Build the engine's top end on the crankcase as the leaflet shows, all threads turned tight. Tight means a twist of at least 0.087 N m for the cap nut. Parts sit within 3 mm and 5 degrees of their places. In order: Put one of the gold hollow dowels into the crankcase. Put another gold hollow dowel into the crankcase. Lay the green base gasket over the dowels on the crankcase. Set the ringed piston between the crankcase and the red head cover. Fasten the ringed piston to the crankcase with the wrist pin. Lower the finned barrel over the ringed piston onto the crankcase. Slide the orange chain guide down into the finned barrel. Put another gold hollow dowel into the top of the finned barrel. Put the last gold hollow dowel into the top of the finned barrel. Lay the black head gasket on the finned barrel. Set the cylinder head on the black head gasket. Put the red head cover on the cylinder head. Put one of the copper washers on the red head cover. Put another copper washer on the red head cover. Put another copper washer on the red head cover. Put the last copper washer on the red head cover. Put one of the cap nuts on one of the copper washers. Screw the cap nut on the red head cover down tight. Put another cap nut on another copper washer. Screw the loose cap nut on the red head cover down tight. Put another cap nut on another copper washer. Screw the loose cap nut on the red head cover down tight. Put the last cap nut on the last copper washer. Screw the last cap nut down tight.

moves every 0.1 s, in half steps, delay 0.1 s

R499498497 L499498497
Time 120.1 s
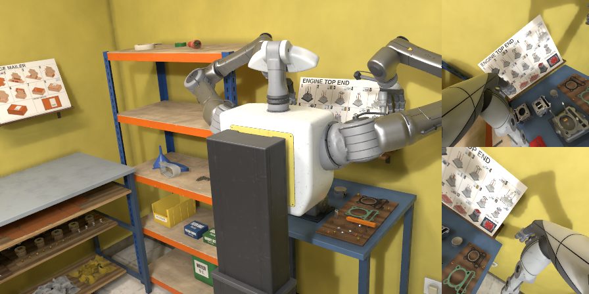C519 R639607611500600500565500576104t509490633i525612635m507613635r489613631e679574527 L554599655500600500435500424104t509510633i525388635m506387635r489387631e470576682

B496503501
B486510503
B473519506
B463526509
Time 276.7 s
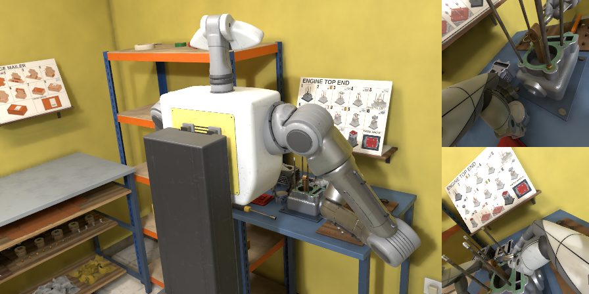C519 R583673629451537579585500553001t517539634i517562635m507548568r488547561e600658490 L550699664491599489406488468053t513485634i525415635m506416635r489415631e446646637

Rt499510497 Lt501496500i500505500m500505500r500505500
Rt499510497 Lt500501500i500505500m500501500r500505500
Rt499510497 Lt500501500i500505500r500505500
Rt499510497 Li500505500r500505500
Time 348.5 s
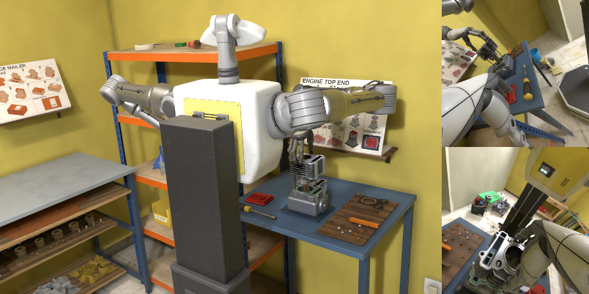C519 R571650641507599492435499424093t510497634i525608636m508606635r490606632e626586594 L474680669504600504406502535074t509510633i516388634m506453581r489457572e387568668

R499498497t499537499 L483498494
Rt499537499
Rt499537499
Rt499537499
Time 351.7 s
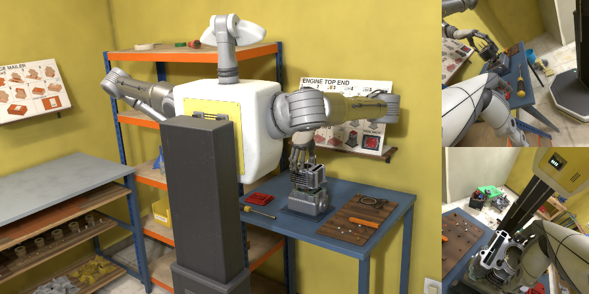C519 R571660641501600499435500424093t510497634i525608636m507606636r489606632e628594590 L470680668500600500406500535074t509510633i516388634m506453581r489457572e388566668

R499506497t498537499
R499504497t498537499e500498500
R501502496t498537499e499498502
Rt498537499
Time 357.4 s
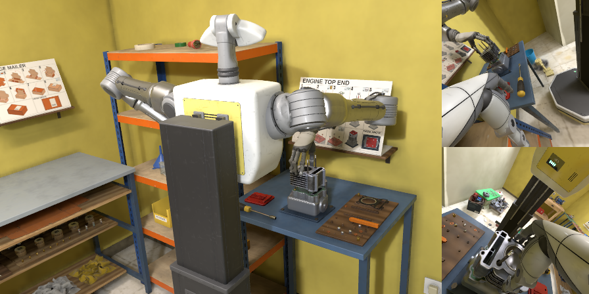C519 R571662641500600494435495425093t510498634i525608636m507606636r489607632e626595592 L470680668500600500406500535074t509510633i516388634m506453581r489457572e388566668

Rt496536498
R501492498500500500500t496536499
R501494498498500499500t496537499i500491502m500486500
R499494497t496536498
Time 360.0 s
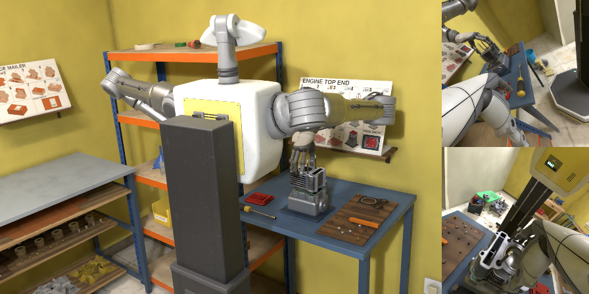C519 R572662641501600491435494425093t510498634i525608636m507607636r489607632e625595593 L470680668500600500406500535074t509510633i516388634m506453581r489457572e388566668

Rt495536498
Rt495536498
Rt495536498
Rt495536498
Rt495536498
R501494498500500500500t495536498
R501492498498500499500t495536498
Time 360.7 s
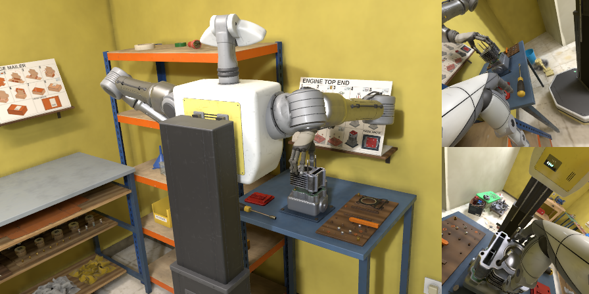C519 R572662641502600490435494425093t510499634i525608636m507607636r489607632e625595594 L470680668500600500406500535074t509510633i516388634m506453581r489457572e388566668

R499492496499500497500t495536498
Rt495536498
Rt495536498
R501492498498500499500t495536498
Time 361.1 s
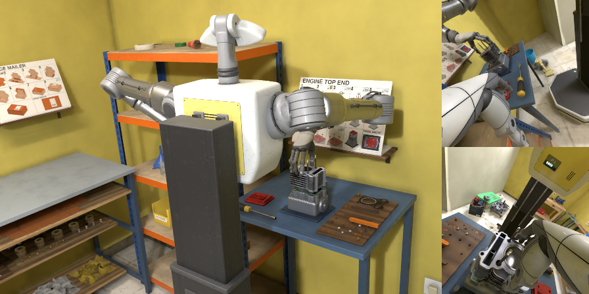C519 R572662641503599490435494425092t510498634i525607636m507607636r489607632e624595594 L470680668500600500406500535074t509510633i516388634m506453581r489457572e388566668

R499492497499500497500t495536498
R499494497499500497500t495536498
Rt495536498
R501496496t495536498
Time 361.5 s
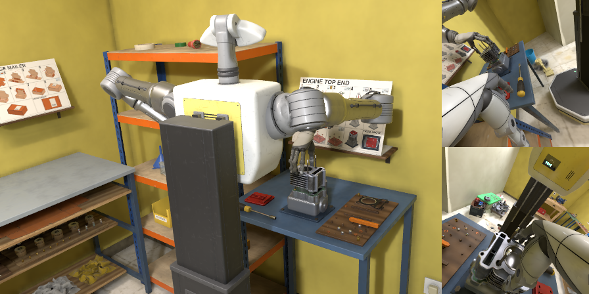C519 R572662641504599488435494425092t510499634i525607636m507607636r489607632e624595595 L470680668500600500406500535074t509510633i516388634m506453581r489457572e388566668

R501498496t495536498
R499498496t495536498
R499498496t495536498
R501500498t495536498
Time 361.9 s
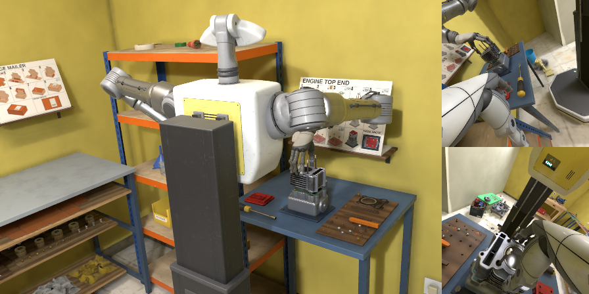C519 R572662641505599488435494425092t510499634i525607636m507607636r489607632e624595595 L470680668500600500406500535074t509510633i516388634m506453581r489457572e388566668

R501500498t495536498
R501494496t494536498
Rt494536498
Rt494536498
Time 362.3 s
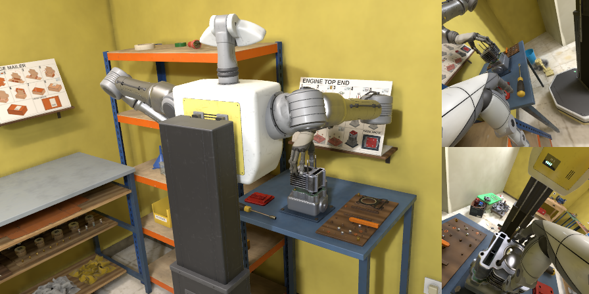C519 R572662641504599488435494425092t510499634i525607636m507607636r489607632e624595595 L470680668500600500406500535074t509510633i516388634m506453581r489457572e388566668

Rt494536498m501485499
Rt494536498
Rt494536498
R499494497t494536498
R499492497t494536498r500494501
Rt494536498
R498492499t494536498
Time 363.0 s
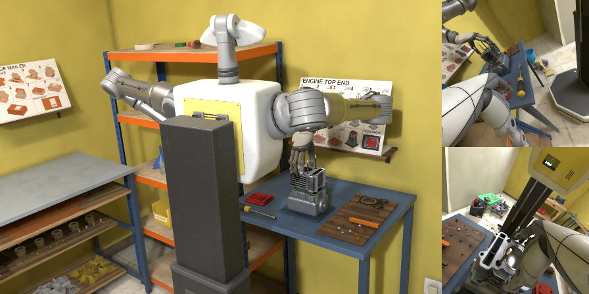C519 R572662641504599488435494425092t510499634i525607636m508607636r490607632e624595595 L470680668500600500406500535074t509510633i516388634m506453581r489457572e388566668

R496492499501500498500t494536498
R499494497t494536498
Rt494536498
R501496498t494536498
R499498497t494536499
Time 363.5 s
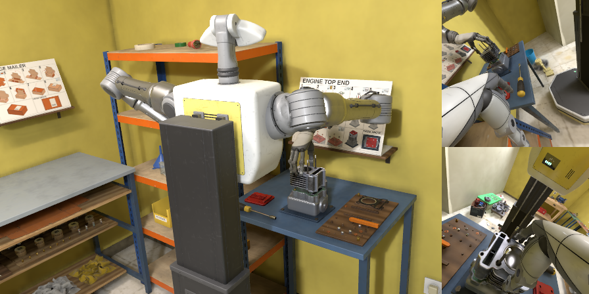C519 R571662641505599488435494425092t510499634i526607636m508607636r490608632e623595595 L470680668500600500406500535074t509510633i516388634m506453581r489457572e388566668

R499500497t494536498
Rt495536499
R501494498t495536499
Rt495536499m499485500
Rt495536498
Rt495536498r500494501
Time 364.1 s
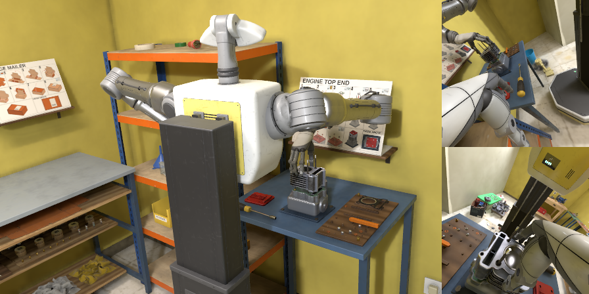C519 R571662641505599488435495425092t510499634i526607636m508607636r490608632e623595595 L470680668500600500406500535074t509510633i516388634m506453581r489457572e388566668

Rt495536498
Rt495536498i499491502
Rt495536498
R499494497t495536498
R499492497t495536498m500485499
R499490497t495536498
Rt495536498
R500490500t495536498
Rt495536498
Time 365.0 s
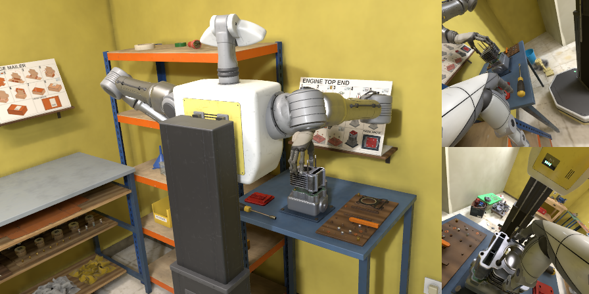C519 R571662641505599488435494425092t510499634i525607636m508607636r490608632e623595596 L470680668500600500406500535074t509510633i516388634m506453581r489457572e388566668

Rt495535498
Rt495535498
Rt495535498
Rt495535498
Rt495535498r500494501
Rt495535498
Rt495535498
Rt495535498
Rt495535498
R501494498t495535498
R503494499t495535498
Rt495535498
R502496501t495535498
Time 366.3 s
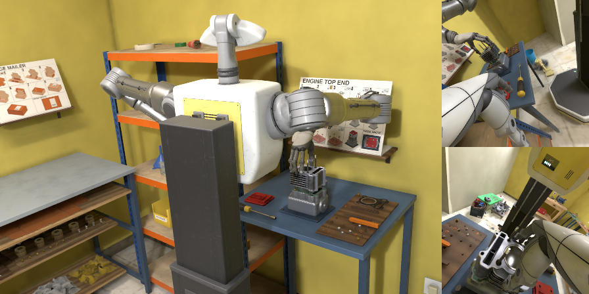C519 R572662642505599488435494425092t510499634i525608636m508608636r490608632e623595596 L470680668500600500406500535074t509510633i516388634m506453581r489457572e388566668

Rt495535498
R501498498t495534498m500483499
R501498498t495534498
Rt495534498
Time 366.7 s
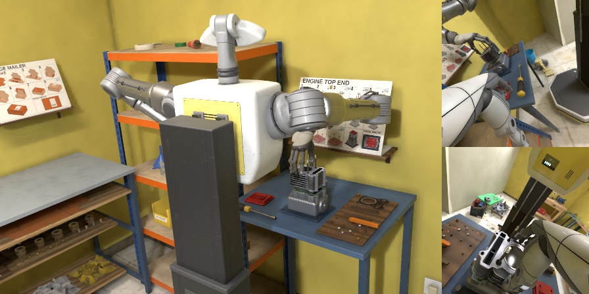C519 R572662642505599488435494425092t510500634i526608636m508608635r490609632e623595596 L470680668500600500406500535074t509510633i516388634m506453581r489457572e388566668

R501498498t495534498
R501500498t495534498
R501494498500500500500t495534498
Rt495534498
Rt495534498m499484500
Rt495534498
Rt495534498
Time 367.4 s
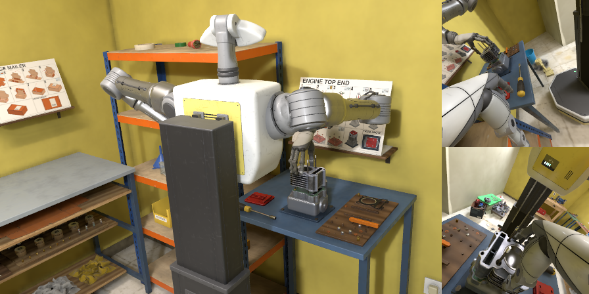C519 R572662642505599487435493424092t510500634i525608636m507608636r490608632e623595596 L470680668500600500406500535074t509510633i516388634m506453581r489457572e388566668

Rt495534498
Rt495534498
R501494498503502499500t495534498
R501490498t494534498
R499490497t494534498
R499490497502500501500t494534498
R499492496t494534498
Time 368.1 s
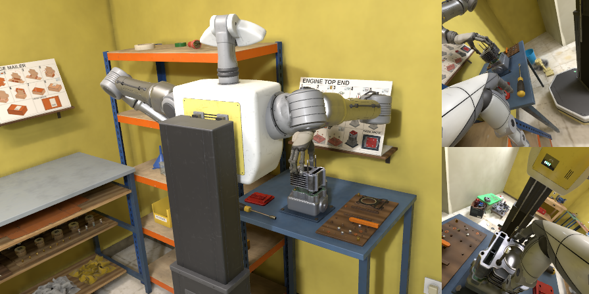C519 R572662642505599488434494425092t510500634i525608636m507608636r490608632e623595596 L470680668500600500406500535074t509510633i516388634m506453581r489457572e388566668

Rt494534498
Rt494534498
Rt494534498r501494501
Rt494534498
R499494497t494534498
Rt494534498
Rt494534498
Rt494534498
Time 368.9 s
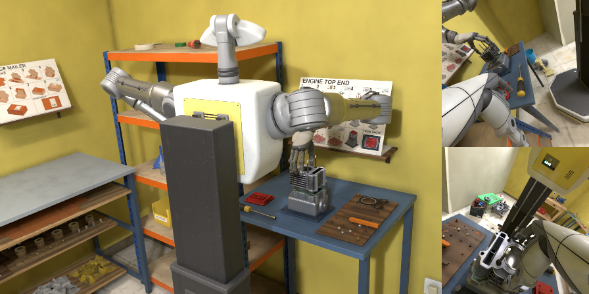C519 R571662642505599488434494425092t510499634i525608636m507608636r490608633e623595595 L470680668500600500406500535074t509510633i516388634m506453581r489457572e388566668

Rt494534498
R499494496t494535498
Rt494535498
R499496497t494535498
R499496497t494535498
R499498496t494535498
Rt494535498i499490502r500495501
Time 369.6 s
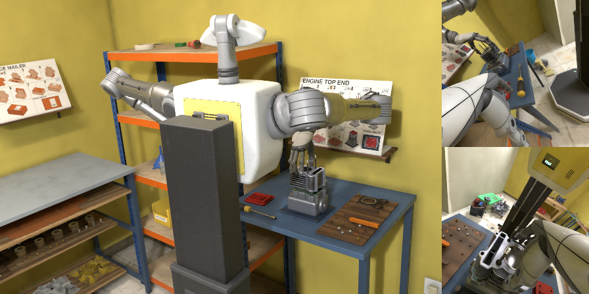C519 R571662641505599488434494425092t510499634i525608636m507608636r490608633e623595595 L470680668500600500406500535074t509510633i516388634m506453581r489457572e388566668

R499498497t494535498
R499498497t494535498
Rt494535498m500484499
R499496497t494535498
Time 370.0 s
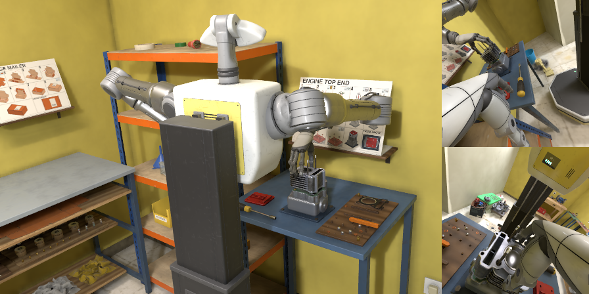C519 R571663641505599488434494425092t510499634i525608636m507608636r490608633e623596595 L470680668500600500406500535074t509510633i516388634m506453581r489457572e388566668

R499498497t494535498
Rt494535498m500484500
Rt494535498
Rt494535498
Rt494535498
Rt494535498
R501494498502500501500t494535498
Rt494535498
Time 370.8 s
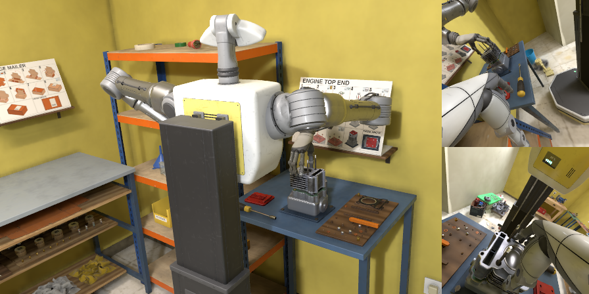C519 R571664641505599488434494425092t510499634i525607636m508607636r490608633e623596595 L470680668500600500406500535074t509510633i516388634m506453581r489457572e388566668

R501494496504500501500t494535498
R501496496t494535498
R501496496504502501500t494535498
Rt494535498
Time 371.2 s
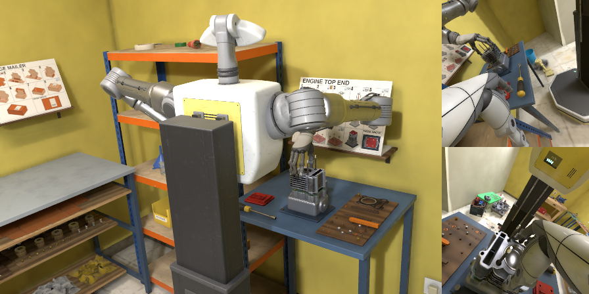C519 R571664641505599489435495425092t510499634i525607636m508607636r490608633e623596595 L470680668500600500406500535074t509510633i516388634m506453581r489457572e388566668

R501494498504500501500t494535498
R501496498t494535498
R501496498504500501500t494535498
Rt495535498
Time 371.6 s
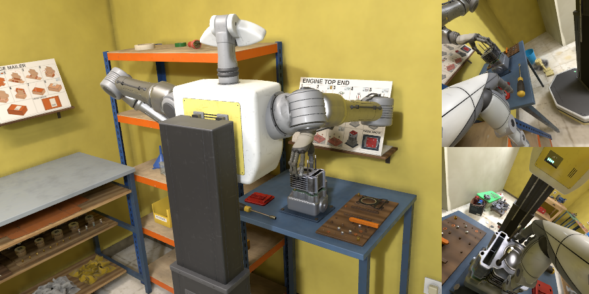C519 R571664641504599491434495425092t510499634i526607636m508607636r490608633e624597594 L470680668500600500406500535074t509510633i516388634m506453581r489457572e388566668

R501496496504500499500t495535498
R501496496506500500500t495535498
Rt495535498
Rt495535498
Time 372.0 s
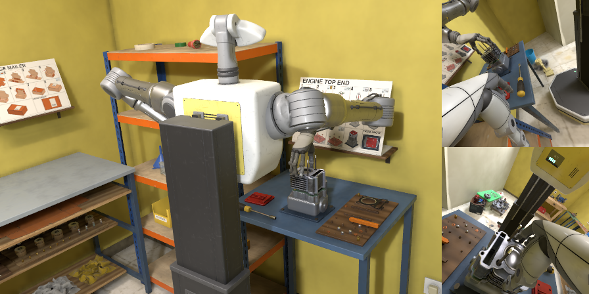C519 R571664641503600492434496425092t510499634i526608636m508607636r490608633e625597593 L470680668500600500406500535074t509510633i516388634m506453581r489457572e388566668

R503498499504500501500t495535498
R503498499506500500500t495535498
Rt495535498
Rt495535498
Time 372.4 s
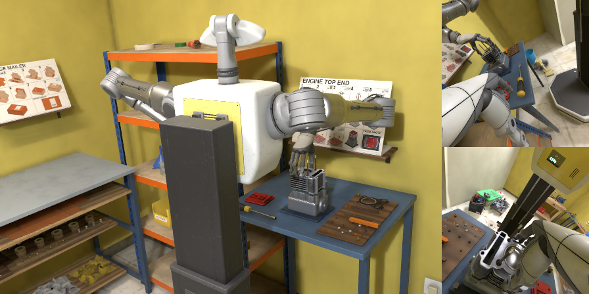C519 R571664641503600494435497424092t510499634i526608636m508608636r490608633e625597593 L470680668500600500406500535074t509510633i516388634m506453581r489457572e388566668

R503498499504502501500t495535498
Rt495535498
R503498497506500500500t495535498
Rt495535498
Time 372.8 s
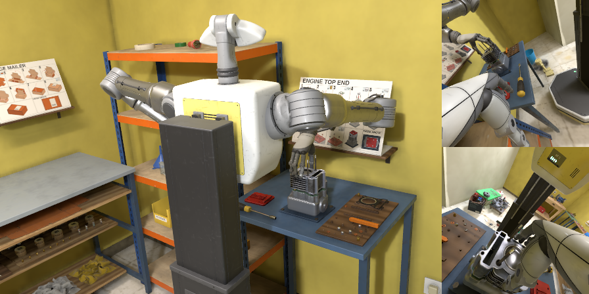C519 R571664641502600494434497425092t510499634i526608636m508608636r490608633e626597592 L470680668500600500406500535074t509510633i516388634m506453581r489457572e388566668

R503500499t495535498
Rt495535498
R503500497504500499500t495535498
Rt495535498
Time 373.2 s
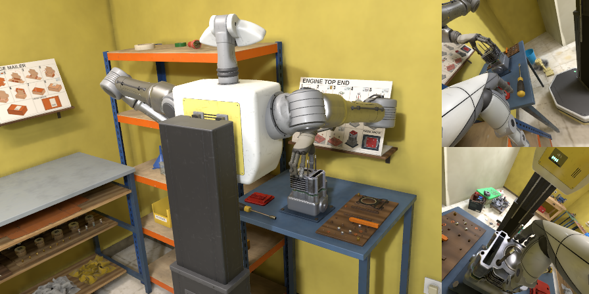C519 R571665641502600495434497425092t510499634i526608636m508608636r490608633e626597592 L470680668500600500406500535074t509510633i516388634m506453581r489457572e388566668

R503500497504502499500t495535498
R503502497t495535498
R503502497504500499500t495535498
R503504497t495535498
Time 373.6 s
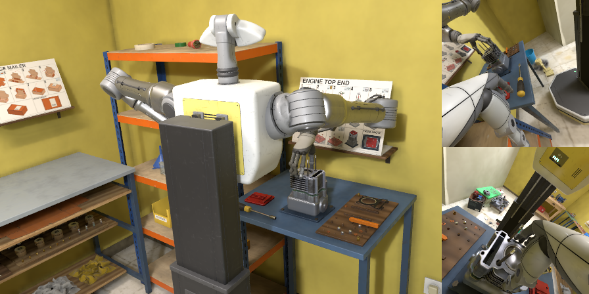C519 R571665641501600496434498425092t510499634i526608636m508607636r490608633e626598591 L470680668500600500406500535074t509510633i516388634m506453581r489457572e388567668

R501504496505500497500t495535498
R501492498502500501500t495535498
Rt495535498
R501494498503502497500t495535498r500496500
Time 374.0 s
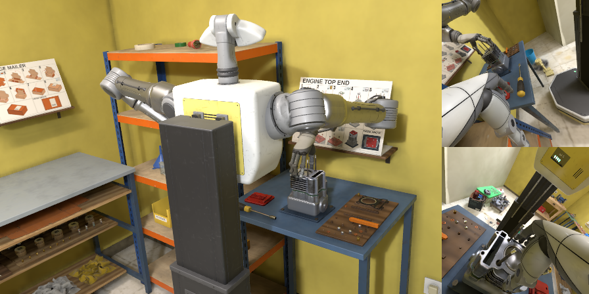C519 R571665641500600496435497424092t510499634i525607636m508607636r490608633e626598591 L470680668500600500406500535074t509510633i516388634m506453581r489457572e388567668

Rt495535498
R501496498503500499500t495535498
Rt495535498r500495500
Rt495535498
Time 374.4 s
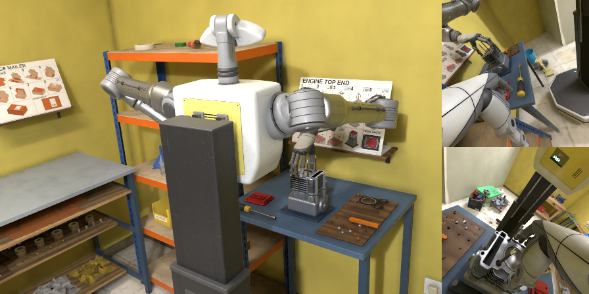C519 R571665641500600497435498424092t510499634i525607636m508608636r490607632e626598591 L470680668500600500406500535074t509510633i516388634m506453581r489457572e388566668

Rt495535498r500495501
R503496499t495535498r500494501
Rt495535498
Rt495535498
R503494499t495535498
R503494499500502500500t495535498
Rt495535498
R503496499t495535498
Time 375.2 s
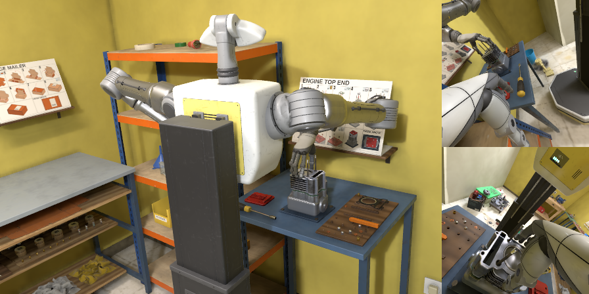C519 R572664642499600496434497425084t511503634i525603637m508603636r490603632e626597591 L470680668500600500406500535074t509510633i516388634m506453581r489457572e388566668

R500504494500500500500t502528494i499482497m499484498r499499500
Rt500512496i500484496m499487498
R501504496t498501499i500489496m499491499r499501499
Rt498499501i501491497m500488500r499501499
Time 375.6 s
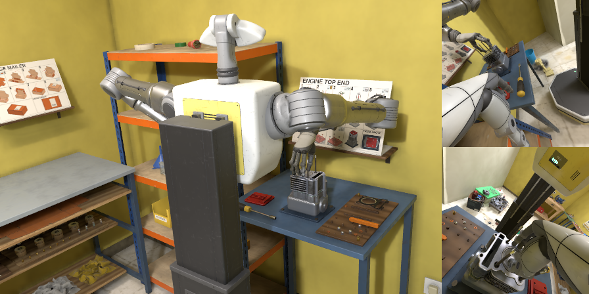C519 R572664641499600496434497425026t517539630i524581636m507582634r489602632e627598591 L470680668500600500406500535074t509510633i516388634m506453581r489457572e388567668

Rt498494503i501498500m500493501r499501499
Rt498496502i500498500
Rt499498501i500499500m500498500r500499500
Rt499501500m500497500
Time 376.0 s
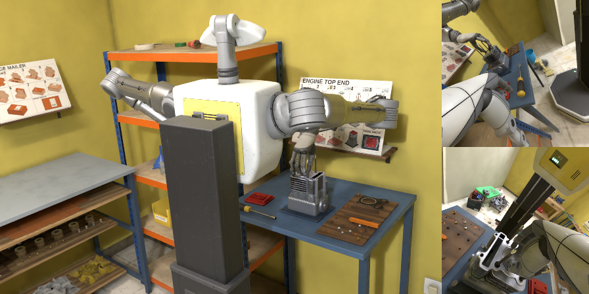C519 R572664641499600497434497425027t516533633i525578635m507574635r489603631e627598590 L470680668500600500406500535074t509510633i516388634m506453581r489457572e388566668

Rt500502500i500498500
Rt500502500r500499500
Ri500498500m500499500
R501498498t500502500i500498500m500498500r500499500
Rr500498500
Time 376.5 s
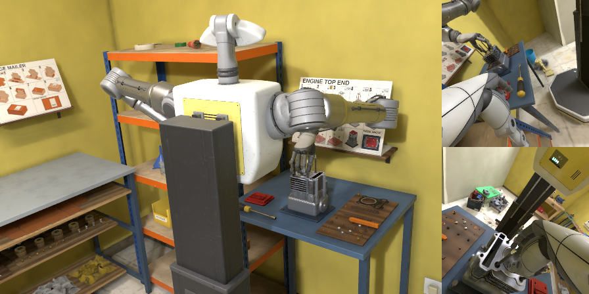C519 R572664641499600497434497425022t516535633i525576635m507571635r489602631e627598590 L470680668500600500406500535074t509510633i516388634m506453581r489457572e388566668

Ri500498500
Rt500502500m500499500
Rt499501500
Rt498492501i500507501m500508501r500500501
Rt495474502i500521502m500518502r500503500
